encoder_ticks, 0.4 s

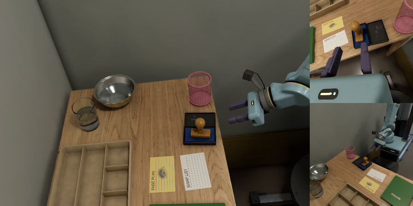R joints -36 18 -23 145 42 -52 -168, 510 47 883, 88 -18 -44, -21 -98 -2, 43. Torso joints 376. Camera 685 770 1659, 5 -71 -70, -99 4 -12
1636,2257,1786,3696,2528,1459,139,43,376

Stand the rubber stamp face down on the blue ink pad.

done
